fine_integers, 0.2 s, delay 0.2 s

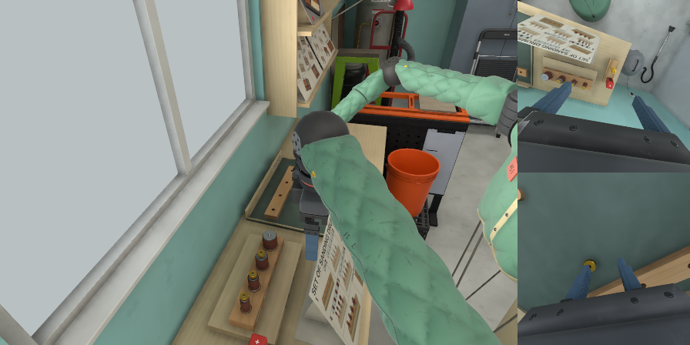R 754 -436 66, -1 0 -100, 41 91 0, 48. L 619 317 583, 0 0 -100, 0 100 0, 110. Base. Camera 581 770 1058, 25 -77 -59, -96 -26 -6
75386,-43593,6614,-6524,-30678,18,4751,61876,31660,58346,12,-31395,-24,11000,0,0,0

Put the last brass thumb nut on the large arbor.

74836,-47167,5636,-951,-31344,-14,4751,61912,31657,58313,14,-31392,-34,11000,3,1,0
